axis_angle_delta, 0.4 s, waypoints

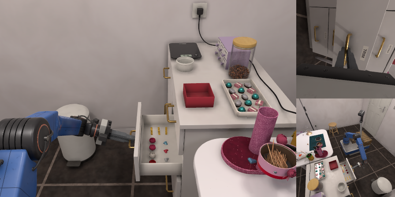R 510 820 518, 94 0 -34, 34 0 94, 10. Camera 631 -85 1362, -3 83 -55, 100 1 -3

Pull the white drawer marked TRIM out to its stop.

position: -8.6 -0.1 0.0; rotation: 0.17 0.72 -0.68 0.8; gripper: 0.0
